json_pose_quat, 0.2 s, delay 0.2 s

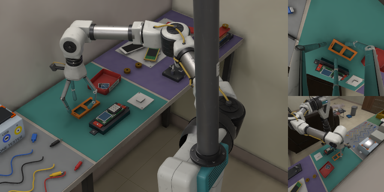R 671 -286 42, 0 0 -100, -11 -99 0, 73, tips 0 -43 199, 37 21 199, -36 21 199. Camera -267 786 1248, 40 -66 -63, -85 -53 2
{"arm": {"position": [0.671, -0.286, 0.042], "rotation": [0.000, 0.999, -0.053, 0.000], "gripper": 0.073, "thumb": [0.000, -0.043, 0.199], "index": [0.037, 0.021, 0.199], "middle": [-0.036, 0.021, 0.199]}}

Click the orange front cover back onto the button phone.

{"arm": {"position": [0.671, -0.287, 0.041], "gripper": 0.075, "thumb": [0.000, -0.044, 0.199], "index": [0.038, 0.022, 0.199], "middle": [-0.038, 0.022, 0.199]}}
